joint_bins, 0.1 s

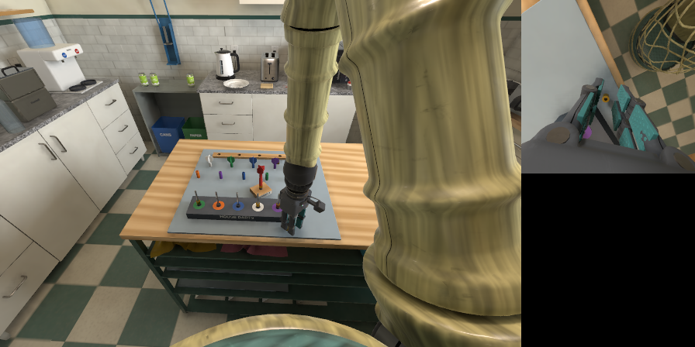R joints 149 -2 -11 140 36 -12 114, 472 -286 55, -1 0 -100, -37 93 1, 26. Torso joints 679. Base. Head -23 41. Camera 129 -33 635, 70 -29 -66, -38 -92 0

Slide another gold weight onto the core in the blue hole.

128 128 128 128 129 128 129 60 128 128 128 128 128 128
